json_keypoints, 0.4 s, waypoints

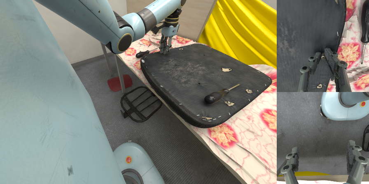R 217 -242 743, 0 0 -100, 0 100 0, 104. L 545 424 818, 1 -1 -100, 11 99 -1, 9. Camera 116 63 1104, 35 52 -78, 83 -55 0
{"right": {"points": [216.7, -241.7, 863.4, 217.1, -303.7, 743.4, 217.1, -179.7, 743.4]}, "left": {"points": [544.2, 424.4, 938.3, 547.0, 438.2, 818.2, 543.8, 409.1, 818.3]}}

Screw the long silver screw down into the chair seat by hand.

{"right": {"points": [216.7, -241.5, 863.5, 217.1, -303.5, 743.5, 217.1, -179.5, 743.5]}, "left": {"points": [544.3, 424.3, 937.9, 558.0, 430.5, 818.0, 533.0, 417.2, 817.8]}}
